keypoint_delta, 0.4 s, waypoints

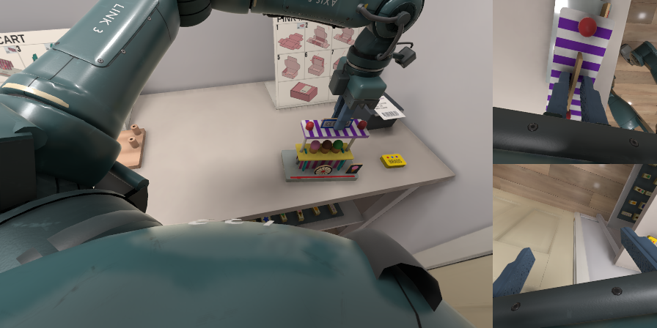R 442 134 14, 0 100 0, -67 0 74, 110. L 211 302 354, 0 100 -1, 2 -1 -100, 16. Base. Head 31 53. Camera 1277, 0 80 61, 100 0 0

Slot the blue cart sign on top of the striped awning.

R500500500501500501499500500 L485457505501500460499501540 B500500500 E500500
